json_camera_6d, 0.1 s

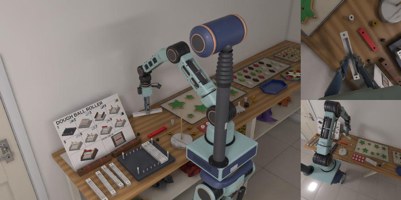R -20 60 1996, 5 84 53, 25 51 -83, 22. Base. Camera 1210, -6 -85 -52
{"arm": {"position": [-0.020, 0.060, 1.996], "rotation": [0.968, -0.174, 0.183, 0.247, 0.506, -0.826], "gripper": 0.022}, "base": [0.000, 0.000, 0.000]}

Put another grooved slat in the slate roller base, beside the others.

{"arm": {"position": [0.007, 0.056, 1.977], "rotation": [0.984, -0.140, 0.114, 0.170, 0.510, -0.843], "gripper": 0.010}, "base": [0.000, 0.000, 0.000]}
